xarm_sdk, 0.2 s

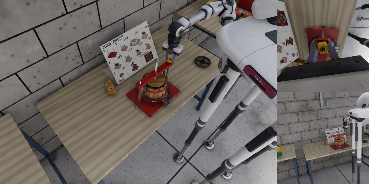R 489 211 968, -1 0 -100, -82 -58 0, 34. Base. Camera -228 721 1806, 54 -22 -81, -38 -93 0
arm.set_servo_cartesian([488.5, 211.3, 968.2, 179.8, 0.3, -54.6])
arm.set_gripper_position(262)
base.move(0.0, 0.0, 0.0)

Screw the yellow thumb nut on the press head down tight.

arm.set_servo_cartesian([489.0, 212.4, 968.3, 179.8, -0.4, -85.3])
arm.set_gripper_position(0)
base.move(0.0, 0.2, 0.0)
